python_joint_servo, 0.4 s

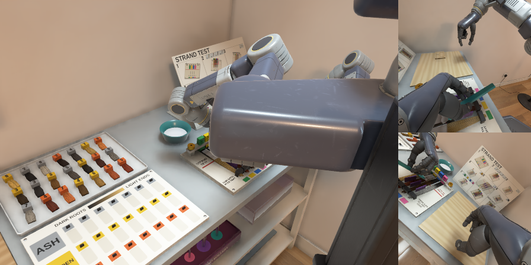R joints -34 63 44 68 -7 -101 -62, 589 -12 147, -1 0 -100, 47 88 0, 21, tips 15 22 125, 15 72 126, 6 43 74, -10 40 66, -21 39 59. L joints -6 98 126 88 -79 -104 -103, 425 219 93, -37 -52 -77, -80 60 -2, 9, tips 15 -33 124, 24 -56 126, 6 -57 125, -11 -43 56, -22 -42 51. Torso joints 541. Base. Camera -406 243 692, 82 10 -56, 14 -99 3
right.servo_j([-0.587, 1.104, 0.762, 1.186, -0.126, -1.762, -1.076])
right.gripper.move(0.021)
right.move_thumb(0.015, 0.022, 0.125)
right.move_index(0.015, 0.072, 0.126)
right.move_middle(0.006, 0.043, 0.074)
right.move_ring(-0.010, 0.040, 0.066)
right.move_little(-0.021, 0.039, 0.059)
left.servo_j([-0.109, 1.716, 2.193, 1.529, -1.380, -1.809, -1.806])
left.gripper.move(0.009)
left.move_thumb(0.015, -0.033, 0.124)
left.move_index(0.024, -0.056, 0.126)
left.move_middle(0.006, -0.057, 0.125)
left.move_ring(-0.011, -0.043, 0.056)
left.move_little(-0.022, -0.042, 0.051)
torso.move(0.541)
base.move(0.000, 0.000, 0.000)

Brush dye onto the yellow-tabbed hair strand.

right.move_little(-0.021, 0.039, 0.060)
left.servo_j([-0.120, 1.748, 2.167, 1.543, -1.395, -1.833, -1.787])
left.gripper.move(0.000)
left.move_thumb(0.017, -0.051, 0.118)
left.move_index(0.022, -0.045, 0.122)
left.move_middle(0.006, -0.050, 0.122)
